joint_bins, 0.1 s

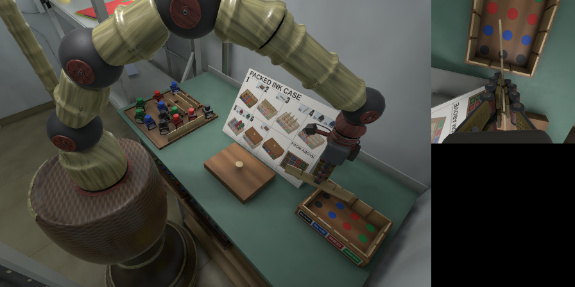R joints 24 33 20 71 1 57 30, 667 -271 135, -1 2 -100, -81 -59 0, 2. Torso joints 259. Base. Camera 231 -543 715, 23 66 -72, 94 -35 -2

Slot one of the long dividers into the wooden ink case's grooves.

131 142 121 112 128 138 137 0 128 128 128 128
